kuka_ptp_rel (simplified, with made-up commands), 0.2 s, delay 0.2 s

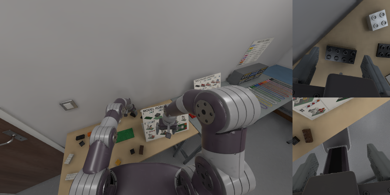R joints -13 4 18 127 0 31 13, 326 -129 267, 0 0 -100, 0 -100 0, 94. L joints -3 77 9 46 11 35 -35, 649 130 50, 22 -13 -97, -49 -87 0, 81. Torso joints 837. Base. Camera 26 -1 867, 72 -1 -69, -1 -100 0

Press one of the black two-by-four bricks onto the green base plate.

R: PTP_REL {A1 -0.01, A2 0.06, A3 -0.02, A4 -0.07, A5 0.00, A6 0.05, A7 0.01}
L: PTP_REL {A1 -0.03, A2 0.68, A3 -0.19, A4 -0.53, A5 -0.01, A6 0.05, A7 0.04}
